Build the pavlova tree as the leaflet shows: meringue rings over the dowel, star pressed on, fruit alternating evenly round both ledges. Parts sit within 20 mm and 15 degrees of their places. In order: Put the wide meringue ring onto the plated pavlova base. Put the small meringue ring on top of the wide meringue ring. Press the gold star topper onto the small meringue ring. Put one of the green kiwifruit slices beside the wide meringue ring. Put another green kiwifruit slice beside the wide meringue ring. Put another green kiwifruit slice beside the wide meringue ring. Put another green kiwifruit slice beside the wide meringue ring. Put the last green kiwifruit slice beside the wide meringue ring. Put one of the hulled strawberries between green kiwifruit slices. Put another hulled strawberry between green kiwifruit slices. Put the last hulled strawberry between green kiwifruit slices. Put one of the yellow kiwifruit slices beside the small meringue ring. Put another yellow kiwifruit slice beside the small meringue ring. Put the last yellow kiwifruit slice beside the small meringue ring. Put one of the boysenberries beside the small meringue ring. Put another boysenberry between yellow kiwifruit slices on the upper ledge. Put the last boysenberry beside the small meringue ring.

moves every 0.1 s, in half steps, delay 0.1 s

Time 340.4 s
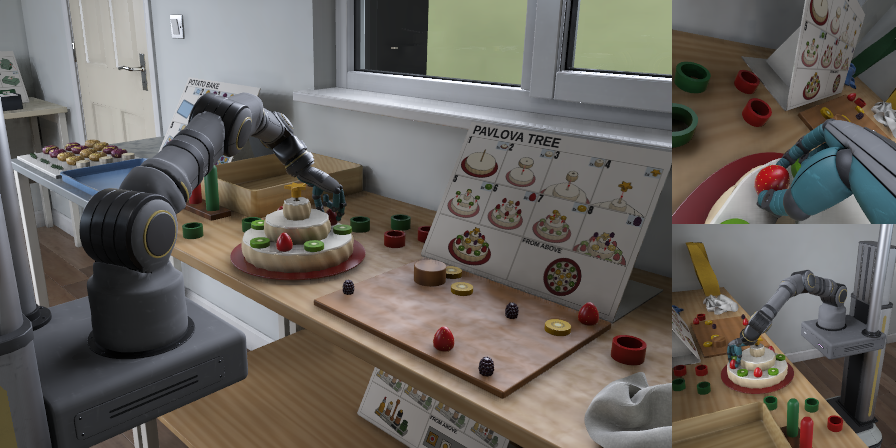C519 R494612591508599515589500454015t513521605i513559605m505538553e452549518

Rt500497500i500502500
Rt500493500i500506500m500500501
Rm500499504
Ri500503500m500498506
Rt500499500m500499506
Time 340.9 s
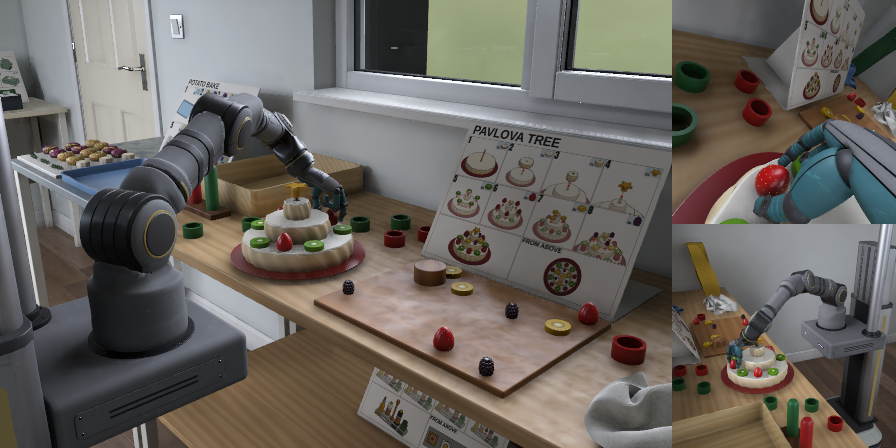C519 R494612591508599515589500454024t513515605i513565605m505537555e452549518

Rm500500505
hold
Rm500500502
hold
hold
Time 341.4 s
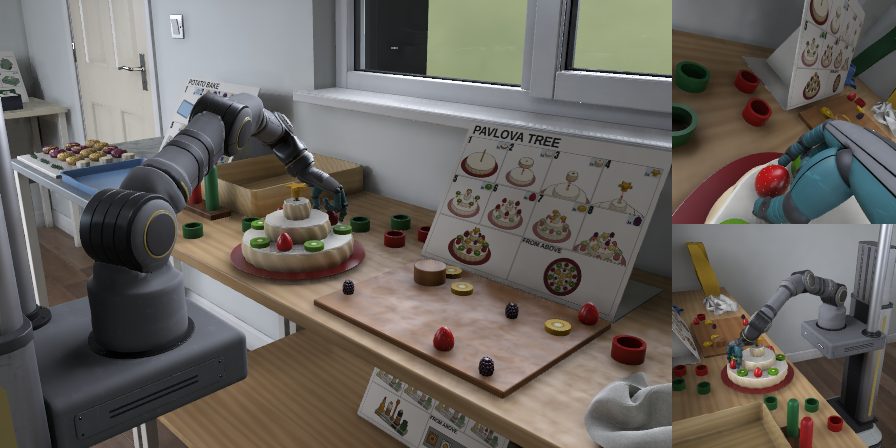C519 R494612591508599515589500454024t513514605i513565605m505536562e452549518

R501472498e505490493
R503446492e505476487
R513432466497498501500e513448466
R524440434t500497500i500502500
R536458402495496502500
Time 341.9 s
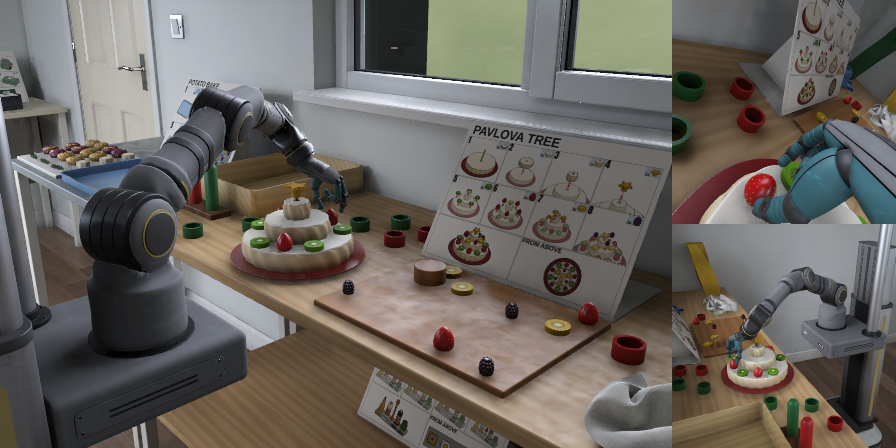C519 R494605590508599515589500454024t513514605i513565605m505536562e453545516

R544476382492496504500
R548490371490496505500
R549496369490496505500
R549498369489496507500
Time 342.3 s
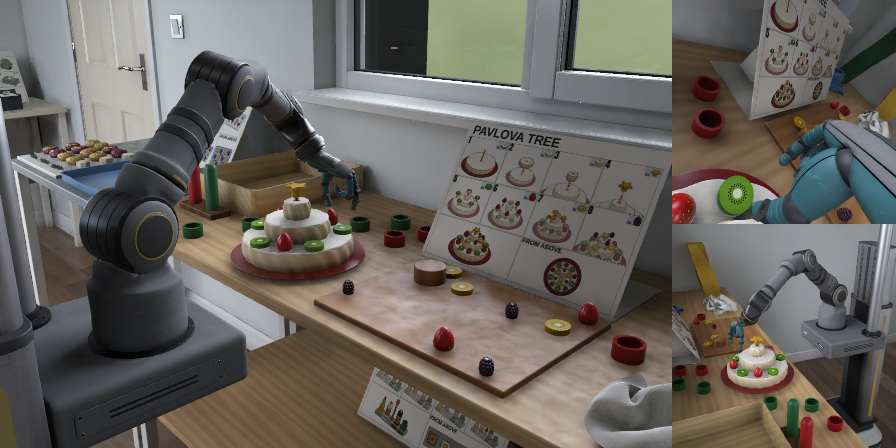C519 R501600572506599512590500457027t513512605i513567605m505536562e455530502

R548498371489496507500
R548498371487494506500
R548498371487494506500
R548500371487494506500
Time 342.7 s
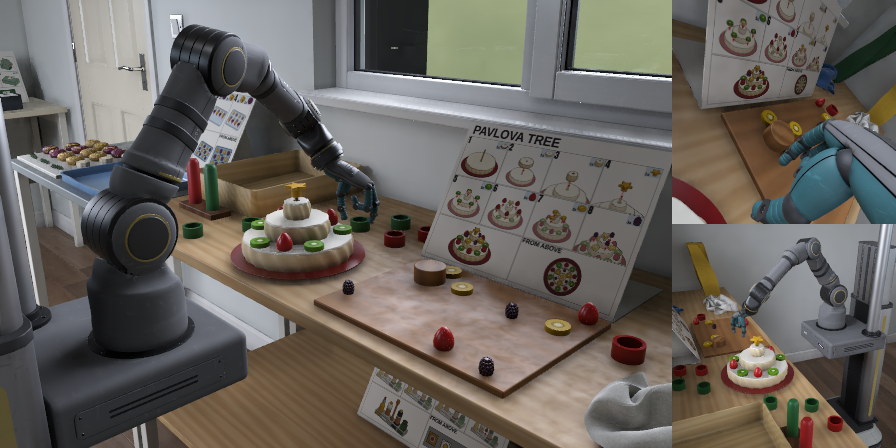C519 R509600549503600506591500459027t513512605i513567605m505536562e454520489

R548500371488494504500
R548500371488494504500
R548498371488494504500
R550498371487494506500
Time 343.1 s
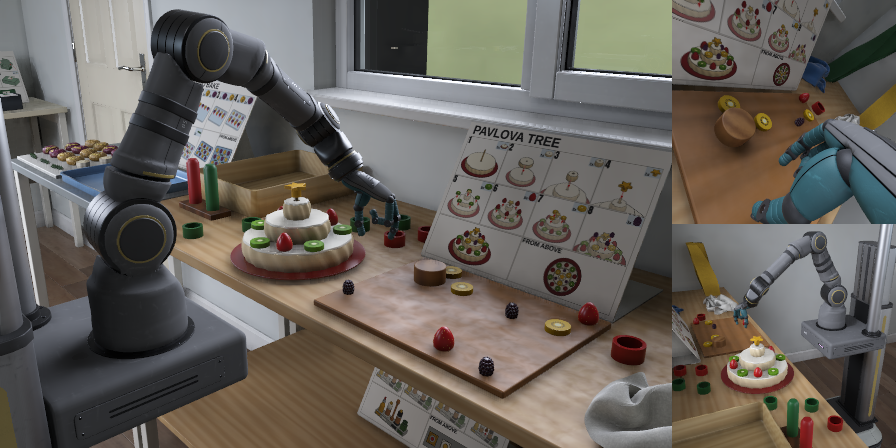C519 R517600527500600499593500463027t513512605i513567605m505536562e451515479

R550500371488496504500
R548500371488496504500
R547502372490496505500
R547506372490494505500
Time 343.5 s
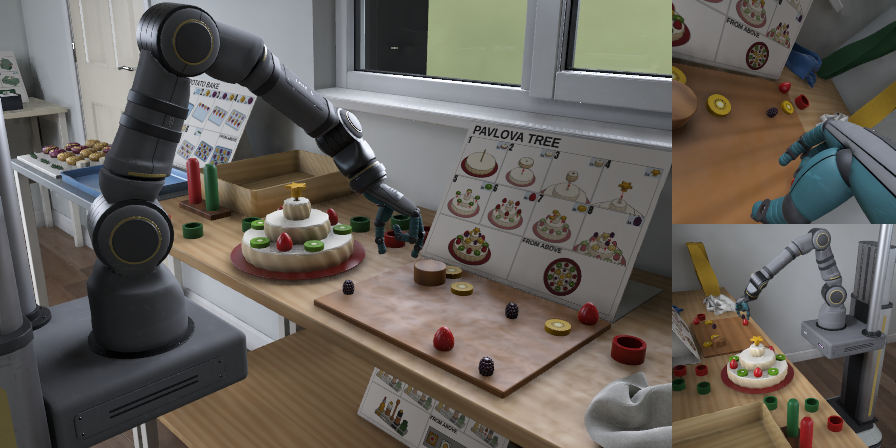C519 R525600504497600492594500466027t513512605i513567605m505536562e448512473

R547514374490494503500
R543528384491496501500
R537540401493498502500e530508481
R526548429493498502500
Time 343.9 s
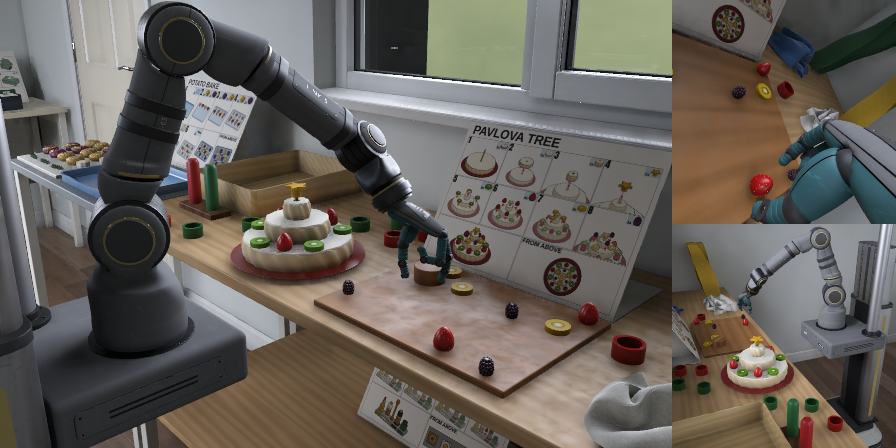C519 R533602483495599486595500469027t513512605i513567605m505536562e449512469

R516548457
R508536479
hold
hold
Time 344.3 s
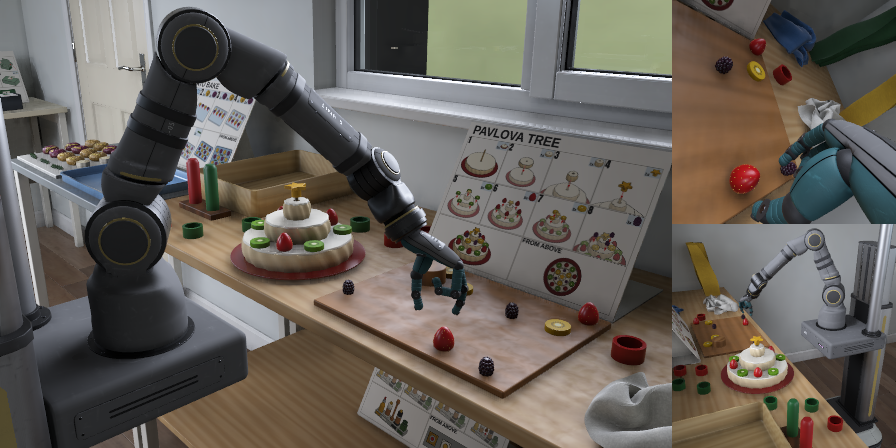C519 R537610473495598484595500470027t513512605i513567605m505536562e455514467

hold
hold
hold
R508514501
R516528504
